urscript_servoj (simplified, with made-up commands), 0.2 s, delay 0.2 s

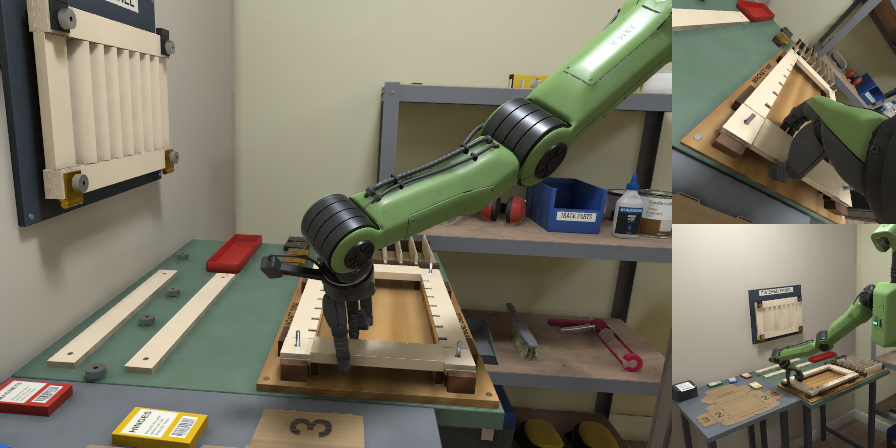R joints 33 31 37 -103 125, 390 -515 31, -7 9 -99, -88 -47 2, 57, tips 15 10 124, 24 82 125, 7 83 126, -10 41 64. Torso joints 841. Base. Camera 946 -182 364, -82 -53 -23, -55 84 4
servoj([0.5704, 0.5424, 0.6437, -1.8011, 2.1845])
rq_move(103)
set_thumb([0.015, 0.010, 0.124])
set_index([0.024, 0.082, 0.125])
set_middle([0.007, 0.083, 0.126])
set_ring([-0.010, 0.041, 0.064])
set_torso([0.841])
set_base([0.000, 0.000, 0.0000])

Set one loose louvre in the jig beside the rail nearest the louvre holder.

servoj([0.5594, 0.5461, 0.6808, -1.8309, 2.1862])
rq_move(105)
set_thumb([0.015, 0.011, 0.124])
set_index([0.024, 0.083, 0.125])
set_ring([-0.010, 0.040, 0.066])
set_base([0.000, 0.000, 0.0003])
